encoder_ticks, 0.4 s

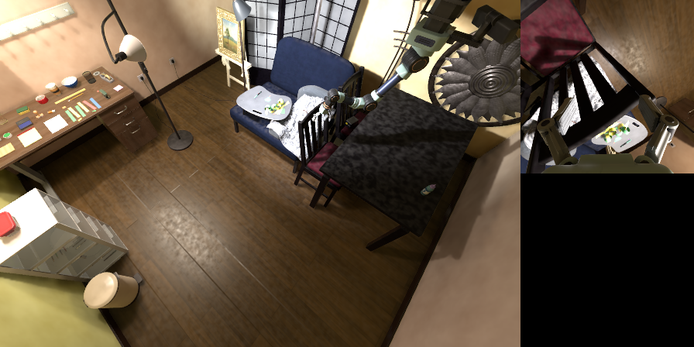R joints 133 20 94 1 -100 -103, -340 -372 987, -15 -19 -97, -48 -84 24, 96. Torso joints 481. Base. Camera 159 -1595 2246, -35 37 -86, 74 67 -1
3561,2277,3117,2061,908,878,96,481,0,0,2048

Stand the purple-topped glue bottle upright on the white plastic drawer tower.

3440,2178,3166,2071,1054,1188,96,481,0,0,2048
